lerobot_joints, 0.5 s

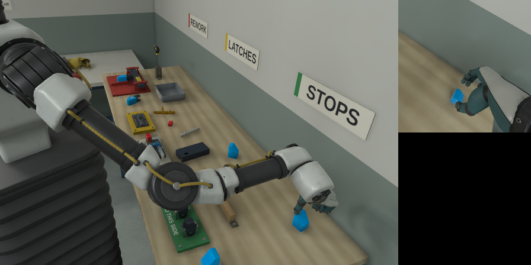R joints 26 46 60 60 -59 -8, 513 -563 82, 5 25 -97, 98 -22 -1, 49, tips 15 15 124, 24 79 125, 7 79 125, -10 41 66, -21 40 59. Torso joints 456. Base. Camera -148 -798 710, 59 61 -52, 73 -69 2
{"j1.pos": 26.4, "j2.pos": 45.5, "j3.pos": 59.7, "j4.pos": 59.6, "j5.pos": -59.4, "j6.pos": -8.3, "grip.pos": 51, "thumb_x.pos": 14.5, "thumb_y.pos": 15.0, "thumb_z.pos": 124.2, "index_x.pos": 24.0, "index_y.pos": 78.6, "index_z.pos": 125.4, "middle_x.pos": 6.6, "middle_y.pos": 78.6, "middle_z.pos": 124.9, "ring_x.pos": -10.2, "ring_y.pos": 40.7, "ring_z.pos": 65.8, "little_x.pos": -21.2, "little_y.pos": 39.5, "little_z.pos": 59.4, "t1.pos": 455.9, "forward.pos": 0.0, "left.pos": 0.0, "turn_left.pos": 0.0}

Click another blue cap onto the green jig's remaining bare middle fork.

{"j1.pos": 27.6, "j2.pos": 43.6, "j3.pos": 55.0, "j4.pos": 59.5, "j5.pos": -57.2, "j6.pos": -12.1, "grip.pos": 49, "thumb_x.pos": 14.6, "thumb_y.pos": 16.0, "thumb_z.pos": 124.2, "index_x.pos": 24.0, "index_y.pos": 77.6, "index_z.pos": 125.4, "middle_x.pos": 6.6, "middle_y.pos": 77.6, "middle_z.pos": 124.9, "ring_x.pos": -10.3, "ring_y.pos": 40.7, "ring_z.pos": 65.8, "little_x.pos": -20.9, "little_y.pos": 39.6, "little_z.pos": 59.5, "t1.pos": 455.8, "forward.pos": 0.1, "left.pos": 0.2, "turn_left.pos": 0.0}
